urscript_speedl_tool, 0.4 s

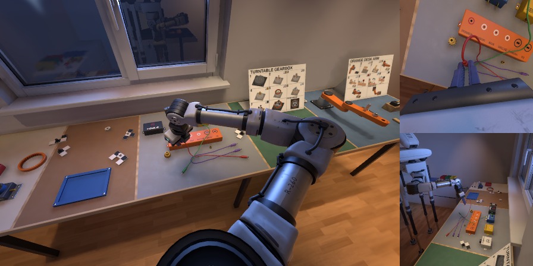R -91 502 463, -11 95 31, 67 -16 73, 11. Base. Head 10 44. Camera 1410, 0 69 72, 100 0 0

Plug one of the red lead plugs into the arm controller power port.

speedl(in_tool([0.165, 0.048, 0.088, 0.03, 0.56, 0.43]), a=5)
rq_move(255)
set_base([0.000, 0.000, 0.000])
set_head([0.00, 0.00])
